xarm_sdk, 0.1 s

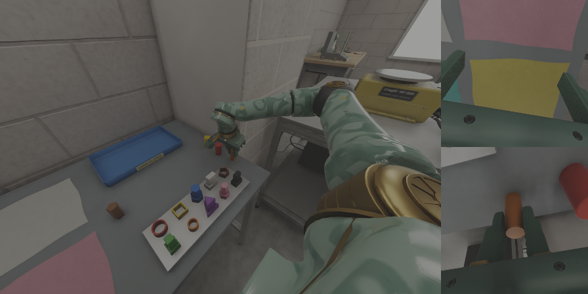R 482 -431 40, 1 -29 -96, 100 6 -1, 20. L 451 296 180, -1 0 -100, -99 12 1, 110. Base. Camera 182 -60 460, 55 -54 -63, -70 -71 0
right.set_servo_cartesian([481.6, -431.0, 40.4, -179.5, 16.8, 93.8])
right.set_gripper_position(157)
left.set_servo_cartesian([451.2, 296.0, 180.0, 179.2, 0.2, -96.7])
left.set_gripper_position(850)
base.move(0.0, 0.0, 0.0)

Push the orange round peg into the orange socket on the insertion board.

right.set_servo_cartesian([481.5, -430.6, 44.7, -179.6, 16.8, 93.8])
right.set_gripper_position(11)
left.set_servo_cartesian([451.1, 296.1, 180.1, 179.3, 0.2, -96.7])
base.move(0.2, -0.1, 0.0)
